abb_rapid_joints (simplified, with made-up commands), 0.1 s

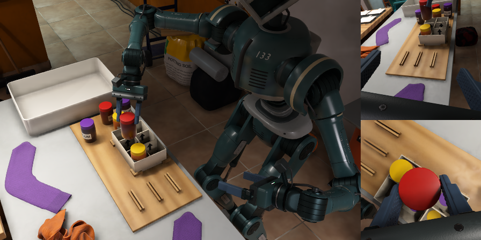R joints 90 52 -91 110 -97 61 14, 504 -147 184, 35 35 -87, 71 -70 0, 53. L joints 1 42 27 110 -67 89 -80, 392 295 236, 31 -90 -29, -90 -18 -41, 110. Torso joints 395. Base. Camera 852 754 993, -40 -64 -65, -85 53 0
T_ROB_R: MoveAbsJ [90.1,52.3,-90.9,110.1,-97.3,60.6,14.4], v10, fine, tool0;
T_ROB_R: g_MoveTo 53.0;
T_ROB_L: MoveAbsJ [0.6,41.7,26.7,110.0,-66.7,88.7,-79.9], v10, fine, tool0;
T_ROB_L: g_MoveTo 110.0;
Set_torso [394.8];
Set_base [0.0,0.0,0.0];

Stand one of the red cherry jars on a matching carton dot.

T_ROB_R: MoveAbsJ [89.4,52.4,-91.1,110.1,-97.9,60.0,14.4], v30, fine, tool0;
T_ROB_R: g_MoveTo 42.2;
Set_base [-0.1,0.2,0.0];
